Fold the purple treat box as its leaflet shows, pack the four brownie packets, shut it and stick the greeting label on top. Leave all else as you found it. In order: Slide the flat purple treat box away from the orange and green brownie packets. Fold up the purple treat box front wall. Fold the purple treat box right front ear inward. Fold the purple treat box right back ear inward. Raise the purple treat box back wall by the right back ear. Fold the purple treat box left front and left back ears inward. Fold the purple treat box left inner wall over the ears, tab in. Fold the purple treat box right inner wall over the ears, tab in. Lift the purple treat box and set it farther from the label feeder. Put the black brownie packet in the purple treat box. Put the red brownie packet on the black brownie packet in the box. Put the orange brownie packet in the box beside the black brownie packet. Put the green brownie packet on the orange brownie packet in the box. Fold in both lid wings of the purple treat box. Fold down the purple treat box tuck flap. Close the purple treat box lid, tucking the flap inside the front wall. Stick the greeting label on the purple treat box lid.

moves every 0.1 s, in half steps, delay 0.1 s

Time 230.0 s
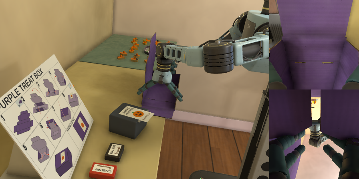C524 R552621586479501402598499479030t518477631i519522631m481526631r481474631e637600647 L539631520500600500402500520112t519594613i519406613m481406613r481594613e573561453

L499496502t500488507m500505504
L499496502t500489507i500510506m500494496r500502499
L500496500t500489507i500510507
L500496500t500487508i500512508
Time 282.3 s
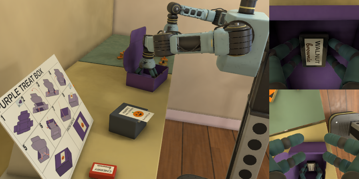C524 R560601645500600500590500457029t519477609i519523609m481523609r481477609e636556656 L526637584500600500410500543054t519535631i519464631m481465631r481535631e536567509

L502374436500514500500t500509500
L489404392500528500500
L471442355498540499500
L460474328498546499500
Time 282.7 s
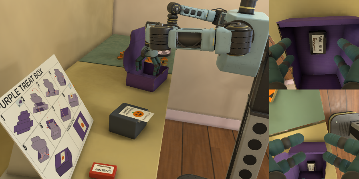C524 R561601645500600500590500457029t519477609i519523609m481523609r481477609e636556656 L526619576499600501412499548082t519550631i519451631m481451631r481549631e530559499

L456488317498546499500
L458494314498544499500
L462496312498538499500
L464498313497536498500
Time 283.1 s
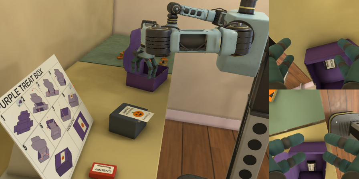C524 R560601645500600500590500457029t519477609i519523609m481523609r481477609e636556656 L519615549499600501427498568083t519550631i519451631m481451631r481549631e526557472

L465500312497534498500
L465502312497532498500
L465502312498532499500
L467502313498532499500
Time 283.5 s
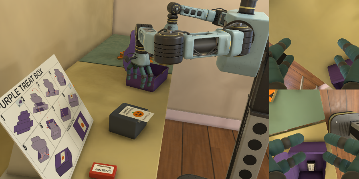C524 R561601645500600500590500457029t519477609i519523609m481523609r481477609e636556656 L513615520500600501441499581083t519550631i519451631m481451631r481549631e533556446

L467500313497532500500
L465500312497532500500
L464500313497532500500
L464500313497532500500
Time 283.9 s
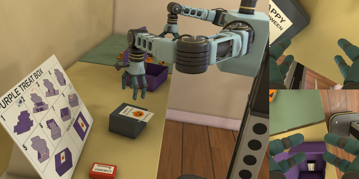C524 R560601645500600500590500457029t519477609i519523609m481523609r481477609e636556656 L507615491500600501456499590083t519550631i519451631m481451631r481549631e548554426

L464500313500532500500
L465500312499532502500
L465500312499532502500
L467504313497532500500
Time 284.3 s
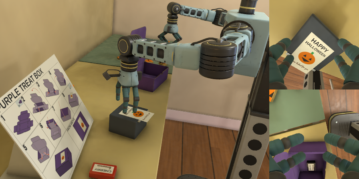C524 R560601645500600500590500457029t519477609i519523609m481523609r481477609e636556656 L501615462500600501472499596083t519550631i519451631m481451631r481549631e562552416

L465506315497532500500
L465516315497534500500
L464526316499538502500
L466534318499540502500
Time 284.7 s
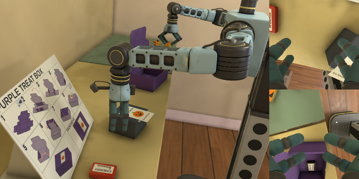C524 R560601645500600500590500457029t519477609i519523609m481523609r481477609e636556656 L495616433501600501489499599083t519550631i519451631m481451631r481549631e568551413

L468538327498538503500
L478528373496528502500
L489516427
L498504470
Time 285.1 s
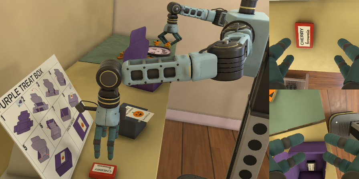C524 R560601645500600500590500457029t519477609i519523609m481523609r481477609e636556656 L489622407501600502510498600083t519550631i519451631m481451631r481549631e564553415

hold
hold
hold
L501528498t500494500i500505500m500505500r500495500
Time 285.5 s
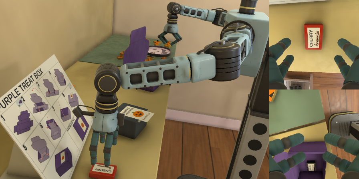C524 R560601645500600500590500457029t519477609i519523609m481523609r481477609e636556656 L489622403500600500512500599083t519550631i519451631m481451631r481549631e563553415

L501554496
L499574494t500494500i500505500r500495500
L502574494t500499500i500501500m500501500r500499500
L502566497t500495500i500506500m500506500r500494500
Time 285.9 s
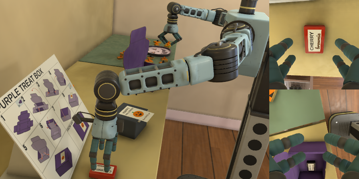C524 R560601645500600500590500457029t519477609i519523609m481523609r481477609e636556656 L488629402500600500512500599073t519544631i519455631m481455631r481545631e561555416

L503554500t500498500i500503500m500503500r500497500
L503536500t500496500i500506500m500505500r500494500
Lt500501500i500501500m500500499r500499500
Lt500501500m500499500
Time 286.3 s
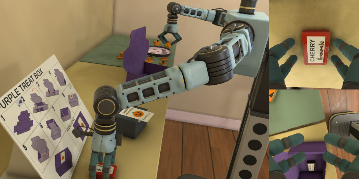C524 R560601645500600500590500457029t519477609i519523609m481523609r481477609e636556656 L489639402500600500512500599066t519541631i519459631m481459631r481541631e559558418

Li500498500m500499500r500501500
hold
Li500499500r500501500
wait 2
L502496504
hold
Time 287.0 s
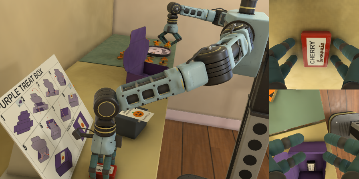C524 R560601645500600500590500457029t519477609i519523609m481523609r481477609e636556656 L488640402500600500512500599067t519542631i519458631m481458631r481541631e559558418

hold
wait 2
L502500501t500495500i500505500m500505500r500495500
L503502500
Lt500495500i500505500m500505500r500495500
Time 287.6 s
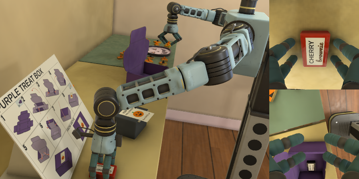C524 R560601645500600500590500457029t519477609i519523609m481523609r481477609e636556656 L488639402500600500512500599066t519541631i519459631m481459631r481541631e559558418

L503502500t500495500i500505500m500505500r500495500
Lt500495500i500505500m500505500r500495500
L502502501t500495500i500505500m500505500r500495500
Lt500495500i500505500m500505500r500495500
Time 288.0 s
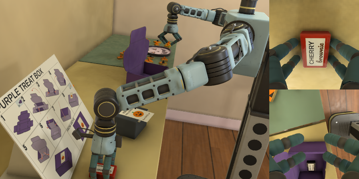C524 R560601645500600500590500457029t519477609i519523609m481523609r481477609e636556656 L488640402500600500512500599053t519534631i519465631m481465631r481535631e559558418

Lt500495500i500505500m500505500r500495500
Lt500500501i500501500m500505500r500495500
Lt500498499i500505499r500495499
Lt500494499i500510498m500510498r500491498
Lt500490498i500515497m500514497r500486497
L503496500t500491498
L503490500
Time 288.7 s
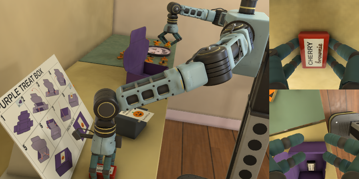C524 R560601645500600500590500457029t519477609i519523609m481523609r481477609e636556656 L488640402500600500512500599045t519530631i519469631m481469631r481530631e558558418

L505466507500498500500
L506432518500496500500
L512408550502488501500
L521406593500478500500
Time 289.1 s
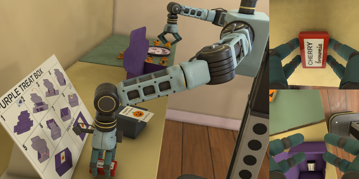C524 R560601645500600500590500457029t519477609i519523609m481523609r481477609e636556656 L489634403500600500511500599044t519530631i519469631m481469631r481530631e560557417

L530412633500470500500
L534422657500466500500
L537432667501466498500
L537448672501466498500
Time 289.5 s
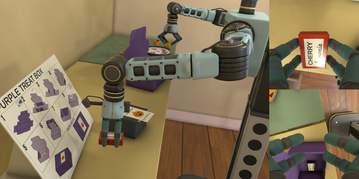C524 R560601645500600500590500457029t519477609i519523609m481523609r481477609e636556656 L493621423499600499496501600044t519530631i519469631m481469631r481530631e567552413

L539464676501466498500
L540480679503468500500
L541492680503468500500
L540496682503470500500
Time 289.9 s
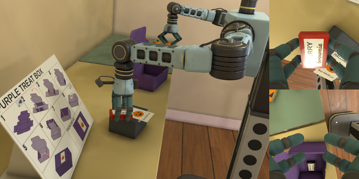C524 R560601645500600500590500457029t519477609i519523609m481523609r481477609e636556656 L498615450499600499478501597044t519530631i519469631m481469631r481530631e566552414

L540500682501470498500e423518543
L540498682501470498500
L541498680503470500500
L541498680503468500500
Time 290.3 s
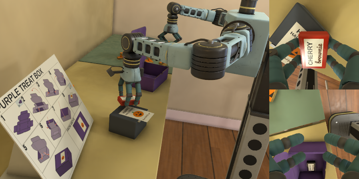C524 R560601645500600500590500457029t519477609i519523609m481523609r481477609e636556656 L504615479500600499462501592044t519530631i519469631m481469631r481530631e556555420

R503498500 L541498680503468500500
L540498679503470500500
L540498679503470500500
L540498679503470500500
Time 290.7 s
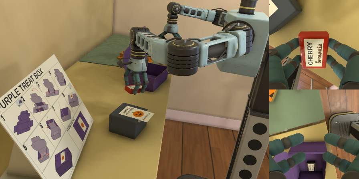C524 R560601645500600500590500457029t519477609i519523609m481523609r481477609e636556656 L510615507500600500447500585044t519530631i519469631m481469631r481530631e541558434

L540498679500470500500e433514653
L540498679500470500500
L540498679502468501500
L540498679502464501500
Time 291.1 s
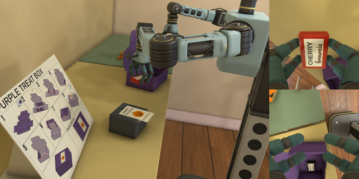C524 R560601645500600500590500457029t519477609i519523609m481523609r481477609e636556656 L516615536500600499433501575044t519530631i519469631m481469631r481530631e529561457

L541498677502460501500
L541498677502456501500
L538510668504456501500
L534528654504458501500
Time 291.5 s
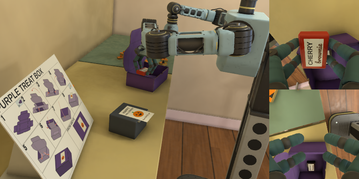C524 R561601645500600500590500457029t519477609i519523609m481523609r481477609e636556656 L523615565500600499419501558044t519530631i519469631m481469631r481530631e527562485

L524558618503466502500
L511586573
L502594532
L498584509
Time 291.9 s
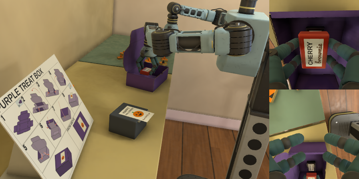C524 R561601645500600500590500457029t519477609i519523609m481523609r481477609e636556656 L526624583500600499410501543044t519530631i519469631m481469631r481530631e534565506

L497558498
L500532497
L500512497
hold
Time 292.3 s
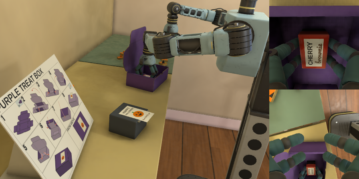C524 R560601645500600500590500457029t519477609i519523609m481523609r481477609e636556656 L526634584500600500410500543044t519530631i519469631m481469631r481530631e537569508

hold
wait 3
L501500496
L501500493
hold
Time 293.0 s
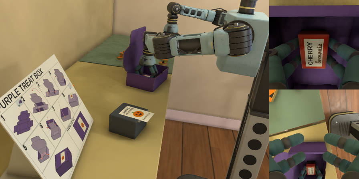C524 R561601645500600500590500457029t519477609i519523609m481523609r481477609e636556656 L526634584500600500410500543044t519530631i519469631m481469631r481530631e537570508

hold
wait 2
L501496498t500494499i500510498m500510498r500490498
Lt500498500i500503500m500503500r500497500
L501494498t500501500i500499500m500499500r500501500
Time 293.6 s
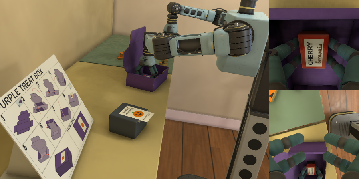C524 R561601645500600500590500457029t519477609i519523609m481523609r481477609e636556656 L526634583500600500410500543045t519530631i519469631m481469631r481530631e537570508

L502488497t500503500i500497500m500497500r500503500
L507456495t500505500i500495500m500495500r500505500
L510420487t500516500i500485500m500485500r500516500
L512400459t500513500i500488500m500487500r500513500
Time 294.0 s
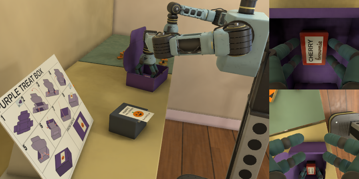C524 R561601645500600500590500457029t519477609i519523609m481523609r481477609e636556656 L526631583500600500410500543053t519534631i519465631m481465631r481534631e536569507

L512402423m500491500
L504428381
L497454352i500499500
L489476336
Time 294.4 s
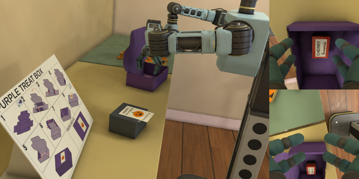C524 R561601645500600500590500457029t519477609i519523609m481523609r481477609e636556656 L527617572499600501410499543075t519545631i519455631m481454631r481545631e530563497

L487486329
L488488328
L488488328
L488490328
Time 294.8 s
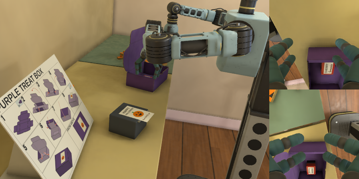C524 R560601645500600500590500457029t519477609i519523609m481523609r481477609e636556656 L525614546499600501410498543075t519546631i519454631m481454631r481546631e527563472

L488490328
L488490328
L489490326
L488490328
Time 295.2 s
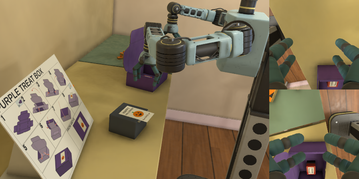C524 R561601645500600500590500457029t519477609i519523609m481523609r481477609e636556656 L522612519499600501410499543075t519546631i519454631m481454631r481546631e534561446

L488490328
L488490328
L489490336
L493492380
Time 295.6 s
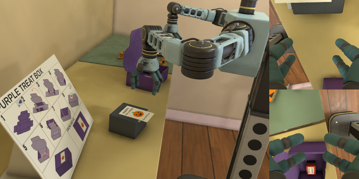C524 R561601645500600500590500457029t519477609i519523609m481523609r481477609e636556656 L520611492499600501410499543075t519546631i519454631m481454631r481546631e550556424

L497496429498500499500
hold
hold
hold
